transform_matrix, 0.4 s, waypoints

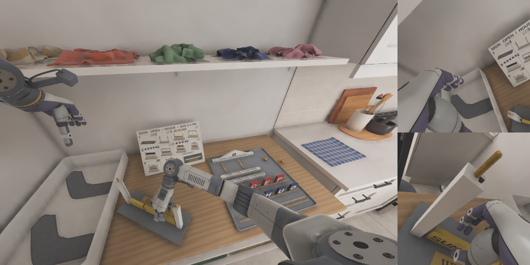R 454 1 93, 1 3 -100, -66 75 1, 29, tips 15 25 125, 24 68 126, 6 69 126, -10 41 64, -22 39 59. L 592 201 510, 0 0 -100, -100 0 0, 96, tips 15 12 123, 21 -106 124, 4 -106 125, -13 -107 122, -28 -104 102. Base. Head -22 35. Camera 132 -32 745, 76 -30 -57, -37 -93 0
right matrix: -0.754 -0.656 0.012 0.454 -0.656 0.754 0.029 0.001 -0.028 0.014 -0.999 0.093; gripper: 0.029; thumb: 0.015 0.025 0.125; index: 0.024 0.068 0.126; middle: 0.006 0.069 0.126; ring: -0.010 0.041 0.064; little: -0.022 0.039 0.059
left matrix: 0.001 -1.000 -0.001 0.592 -1.000 -0.001 -0.002 0.201 0.002 0.001 -1.000 0.510; gripper: 0.096; thumb: 0.015 0.012 0.123; index: 0.021 -0.106 0.124; middle: 0.004 -0.106 0.125; ring: -0.013 -0.107 0.122; little: -0.028 -0.104 0.102
base: 0.000 0.000 0.000
head: -0.377 0.612

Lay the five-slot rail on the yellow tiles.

right matrix: -0.971 -0.216 0.101 0.497 -0.223 0.974 -0.053 -0.084 -0.087 -0.074 -0.993 0.112; index: 0.024 0.069 0.126; middle: 0.007 0.069 0.126; ring: -0.010 0.041 0.066
left matrix: 0.001 -1.000 0.000 0.592 -1.000 -0.001 -0.001 0.200 0.001 0.000 -1.000 0.510
